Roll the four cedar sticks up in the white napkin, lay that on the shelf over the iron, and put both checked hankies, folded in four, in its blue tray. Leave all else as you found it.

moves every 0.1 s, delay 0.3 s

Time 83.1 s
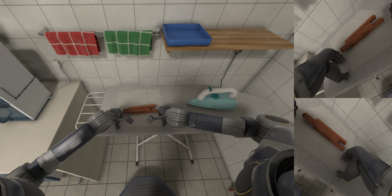C550 R522647334500600498486502599041t515518624i521575626m504575625r488575622l472577609e603590292 L461647330500600498501498400041t514481625i521426625m504426625r487425622l472422609e400613257

R500503499 L500503499
R500504500 L500504500
R500504500 L500504500
R500503499 L500503499
Ri500501500 Li500499500
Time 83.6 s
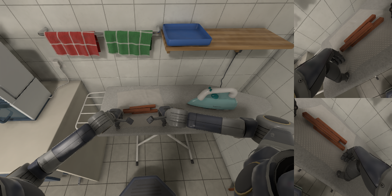C550 R522648334500600498486502599041t515518624i521575626m504575625r488575622l472577609e603590292 L461648330500600499501499400041t514481625i521426625m504426625r487425622l472422609e400613256

Lm501499500
Ri500501500 Lt501500500m501499501
Ri500502500 Li500499501
R500502499500500500500
R500502499501500500500 Li501498501
Ri499502501m500501501 Lt501499499
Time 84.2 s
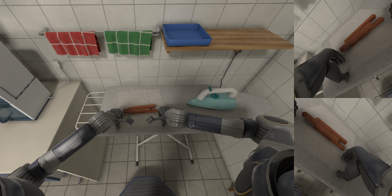C550 R522648335500600499486501599041t515518624i521574625m504574625r488575622l472577609e603590292 L461648330500600499501499400041t514482625i521426625m504426625r487425622l472422609e400613257

Lm500498500
Ri500502501 L500503499i500497500
Ri500503500 Lm499498500
Rt500504500i500496500m500496500r500496500l500497500 Lt500497501i500504500m499504500r500504500l500504500
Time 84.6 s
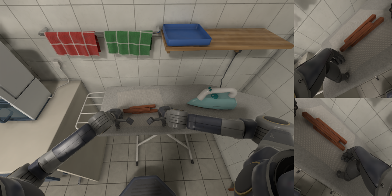C550 R522648335500600500486500599041t515518624i521574625m504575625r488575622l472577609e603591292 L461648331500600499501499400040t515481624i521426626m505426625r487425622l472422609e400613257

R501502500500500500500i500495500m500495500r500495500l500496500 L500503500r500505500
R501502500501500500500t500504500m500495500r500495500l500496500 L500503501t500496500i500505500m500505500r500505500l500504500
R500502500t500504500i500495500m500495500r500495500l500496500 L500503501t500495500i500505500m500505500r500505500l500505500
R500502501r500497500l500496500 L500503501t500494500
R500502503t501504500 L500503501t500495500
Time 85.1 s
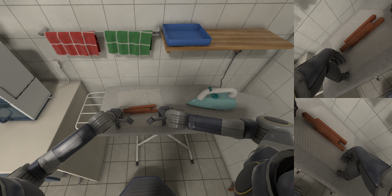C550 R522648335500600501485499599035t515521624i521571626m504571625r488571622l472574609e603591291 L461648331501600499501499400037t515480625i521428626m504428625r487429622l472426609e400613256

R500502504t501505500 L500503501t500493499i500505499m500502500r500505500l500506500
Rt501502500i500498500r500498500l501498500 L500503501t501480494i500512497m501505498r500506500l500506500
Rt502514497i500492498m500496499r500493500l501493500 Lt502474492i500515496m501508498l500506500
Rt502522495i500489497m500494498 Lt502485495i500510497m500505498r500503500
